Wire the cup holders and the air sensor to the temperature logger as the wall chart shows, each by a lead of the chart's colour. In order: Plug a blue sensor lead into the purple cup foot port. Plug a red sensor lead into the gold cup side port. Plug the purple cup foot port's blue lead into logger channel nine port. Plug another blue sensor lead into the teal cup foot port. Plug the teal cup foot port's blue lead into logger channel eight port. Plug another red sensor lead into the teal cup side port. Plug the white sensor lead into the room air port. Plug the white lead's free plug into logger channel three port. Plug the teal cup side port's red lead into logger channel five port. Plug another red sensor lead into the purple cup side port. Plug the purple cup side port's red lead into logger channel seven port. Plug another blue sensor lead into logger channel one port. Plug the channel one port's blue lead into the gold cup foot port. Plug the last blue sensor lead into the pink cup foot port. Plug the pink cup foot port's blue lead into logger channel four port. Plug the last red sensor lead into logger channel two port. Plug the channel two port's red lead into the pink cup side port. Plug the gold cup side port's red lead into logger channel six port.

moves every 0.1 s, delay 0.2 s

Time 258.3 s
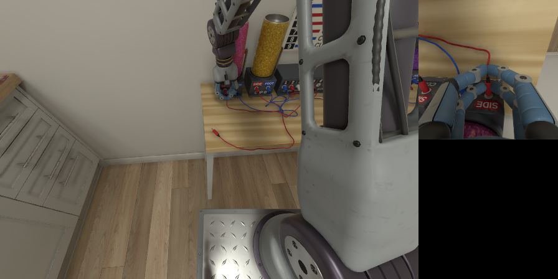C555 R519611388513599505401513492000t519494645i518504644m482510646r482489646e531488315 E500555

R499500509
R500500508
R500500503
R500500499
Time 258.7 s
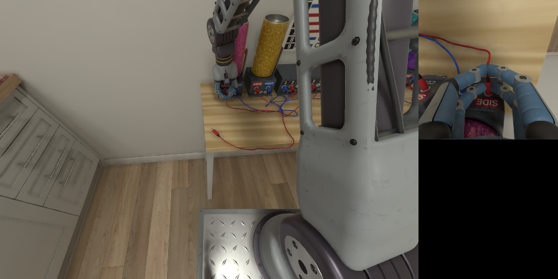C555 R519611389513599505401513492000t519494645i518504644m482510646r482489646e531488316 E500555

R500500499m500466478
hold
R500500500
hold
